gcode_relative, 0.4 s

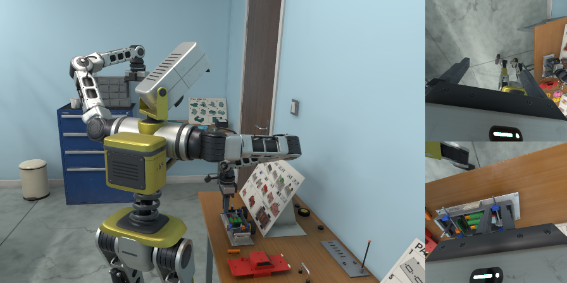R 322 -192 72, -1 0 -100, 87 49 -1, 21. L 420 312 518, 0 0 -100, 0 -100 0, 110. Base. Camera -853 -539 721, 91 32 -27, 35 -94 4

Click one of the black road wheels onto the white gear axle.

T1 G91 G1 X-0.1 Y0.4 Z68.9 A0.1 B-0.2 C-9.3 S31.5
